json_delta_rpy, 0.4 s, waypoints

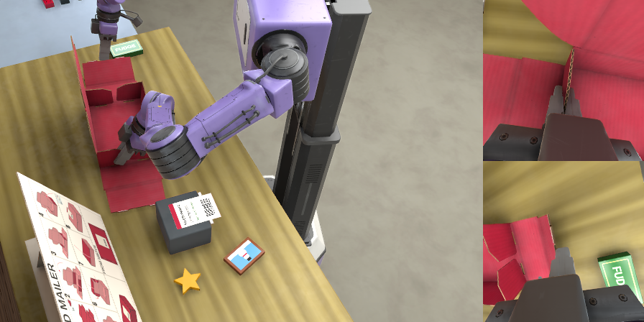R 505 -258 850, 20 25 -95, 16 -96 -23, 0. L 457 116 807, 54 8 -84, 17 -99 1, 7. Base. Camera 328 1120 2044, -13 -61 -78, -99 12 7

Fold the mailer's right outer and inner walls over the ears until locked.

{"right": {"position": {"x": -2.8, "y": 47.4, "z": 49.0}, "rotation": {"roll": 17.6, "pitch": -10.2, "yaw": -6.7}, "grip": 0.16}, "left": {"position": {"x": 1.1, "y": 0.4, "z": -7.1}, "rotation": {"roll": 0.6, "pitch": -0.8, "yaw": -0.4}, "grip": 0.00}}
